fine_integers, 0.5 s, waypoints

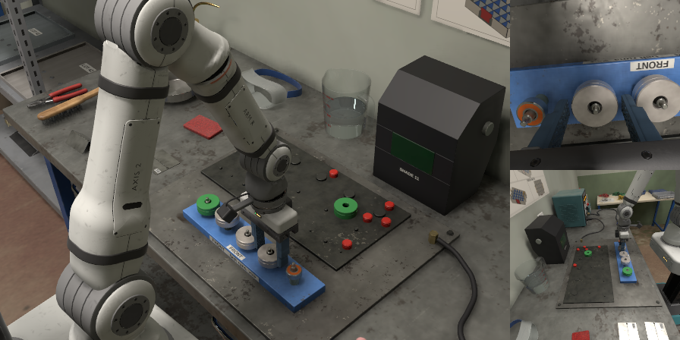R 401 -2 963, 0 0 -100, 11 99 0, 57. Base. Camera -208 -612 1823, 55 57 -61, 69 -72 -5
40058,-193,96278,1807,31348,-11,5732,0,0,0

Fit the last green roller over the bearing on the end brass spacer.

47579,-540,99672,2770,31261,-11,5981,4,0,0
